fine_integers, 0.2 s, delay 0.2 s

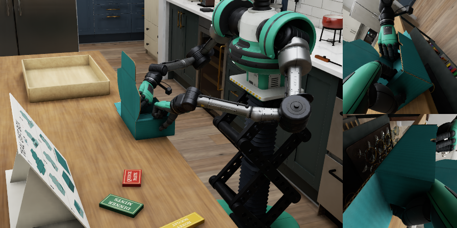R 514 -113 871, 76 -4 -64, 3 100 -2, 0, tips 15 40 124, 22 52 126, 4 51 124, -13 51 120, -28 49 109. L 461 104 892, 32 -22 -92, -5 97 -25, 3, tips 14 -40 122, 24 -57 124, 7 -59 125, -10 -44 57, -22 -42 51. Base. Camera 930 1478 1552, -32 -87 -39, -94 34 2
51363,-11347,87106,205,22697,-418,0,1505,3959,12401,2177,5173,12581,416,5146,12405,-1267,5139,12019,-2849,4942,10884,46147,10357,89220,-1294,28013,-3485,327,1433,-4002,12224,2410,-5737,12414,716,-5921,12488,-1021,-4391,5695,-2190,-4209,5069,0,0,0

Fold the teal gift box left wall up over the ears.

51369,-11441,86447,199,22632,-376,0,1796,7008,10901,1929,3470,11784,464,4434,12027,-1227,4972,11897,-2697,4714,10789,46235,10413,89235,-1107,28352,-2038,0,1780,-6564,10922,2173,-4641,11918,531,-4325,11587,-1018,-4322,5542,-2155,-4211,5063,1,0,-1
